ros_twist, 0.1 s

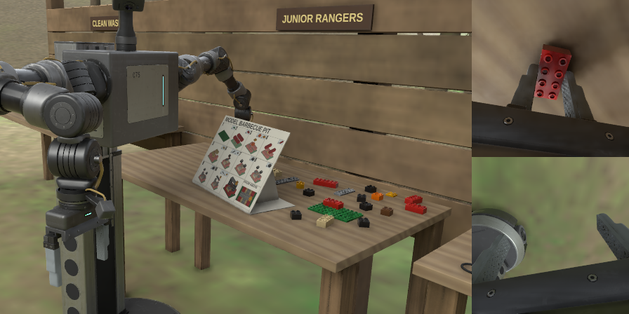R 396 -594 130, 0 0 -100, 0 -100 0, 110. L 95 808 23, 0 0 -100, 96 27 0, 31. Base. Camera 993 -1209 541, -41 88 -23, 90 42 3

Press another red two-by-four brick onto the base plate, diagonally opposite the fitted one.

right_twist: {linear: {x: 0.000, y: 0.000, z: 0.000}, angular: {x: 0.00, y: 0.00, z: 0.00}}
right_gripper: {position: 0.110}
left_twist: {linear: {x: 0.000, y: 0.000, z: 0.130}, angular: {x: 0.00, y: 0.00, z: 0.00}}
left_gripper: {position: 0.000}
cmd_vel: {linear: {x: 0.000, y: 0.000}, angular: {z: 0.00}}
